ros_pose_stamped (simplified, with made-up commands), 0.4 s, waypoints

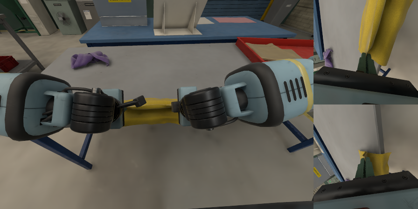R 513 -107 50, 68 0 -74, -74 -2 -68, 3. L 515 109 50, 68 -2 -73, -73 1 -68, 3. Base. Head -3 48. Camera 231 -4 376, 67 -3 -74, -5 -100 0
right_pose: {position: {x: 0.5133, y: -0.1068, z: 0.0501}, orientation: {x: -0.664, y: 0.653, z: -0.257, w: 0.256}}
right_gripper: {position: 0.0027}
left_pose: {position: {x: 0.5154, y: 0.1091, z: 0.0503}, orientation: {x: -0.653, y: 0.663, z: -0.262, w: 0.254}}
left_gripper: {position: 0.0032}
base: {forward: 0.0000, left: 0.0000, turn_left: 0.000}
head: {pan: -0.052, tilt: 0.840}

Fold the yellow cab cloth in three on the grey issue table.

right_pose: {position: {x: 0.5029, y: -0.1061, z: 0.0378}, orientation: {x: -0.655, y: 0.645, z: -0.280, w: 0.279}}
right_gripper: {position: 0.0044}
left_pose: {position: {x: 0.5046, y: 0.1106, z: 0.0383}, orientation: {x: -0.646, y: 0.653, z: -0.282, w: 0.278}}
left_gripper: {position: 0.0042}
base: {forward: 0.0002, left: 0.0000, turn_left: 0.000}
